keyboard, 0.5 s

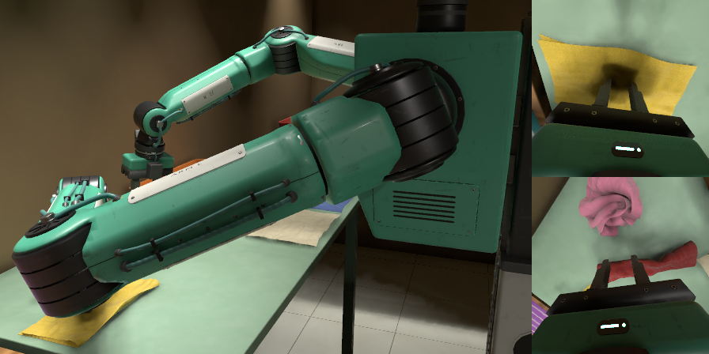R -296 377 1191, -17 98 6, 78 10 62, 40. L -332 475 890, -1 100 0, 37 0 93, 33. Base. Camera 489, 0 26 97, 100 1 0

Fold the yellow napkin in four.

L> r1 x8
